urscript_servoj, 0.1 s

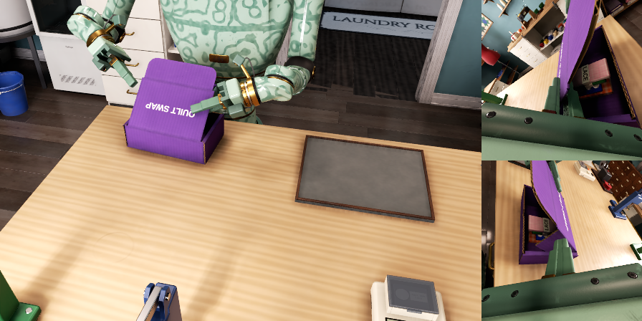R joints -5 28 6 134 93 -82 -56, 383 -173 1023, 49 74 -47, 77 -11 63, 0. L joints 12 -1 -7 109 93 -97 -83, 435 13 995, 23 -91 -33, -63 12 -77, 7. Torso joints 389. Base. Camera 1326 295 1588, -76 -15 -63, -20 98 1
servoj([-0.0958, 0.4951, 0.0967, 2.3451, 1.6267, -1.4282, -0.9824]) # right
rq_move(255) # right
servoj([0.2083, -0.0091, -0.1143, 1.9018, 1.6242, -1.6928, -1.4475]) # left
rq_move(238) # left
set_torso([0.389])
set_base([0.000, 0.000, 0.0000])

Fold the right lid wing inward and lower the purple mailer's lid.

servoj([0.1658, 0.6963, -0.0779, 2.4316, 1.6501, -1.6084, -0.3661]) # right
servoj([0.2088, -0.0071, -0.1125, 1.8985, 1.6309, -1.6938, -1.4492]) # left
rq_move(255) # left
